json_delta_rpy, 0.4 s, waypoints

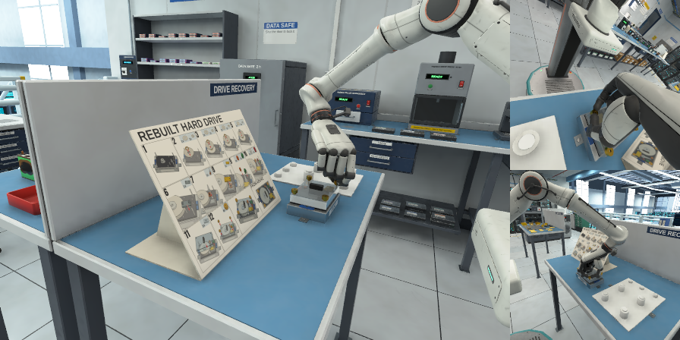R 515 -217 55, -3 1 -100, -70 72 3, 1, tips 24 50 154, 26 82 156, 9 64 89, -14 60 79, -31 60 72. Base. Camera 341 657 369, 43 -85 -31, -88 -47 4

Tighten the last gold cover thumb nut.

{"arm": {"position": {"x": 0.2, "y": -1.3, "z": -0.9}, "rotation": {"roll": 0.6, "pitch": -0.5, "yaw": -10.5}, "grip": 0.00, "thumb": {"thumb_x": 3.9, "thumb_y": 18.3, "thumb_z": -9.9}, "index": {"index_x": 3.9, "index_y": -17.0, "index_z": -9.4}, "middle": {"middle_x": 0.0, "middle_y": 0.1, "middle_z": 0.0}, "ring": {"ring_x": -0.2, "ring_y": 0.3, "ring_z": -0.2}, "little": {"little_x": 1.1, "little_y": -0.8, "little_z": 0.7}}}
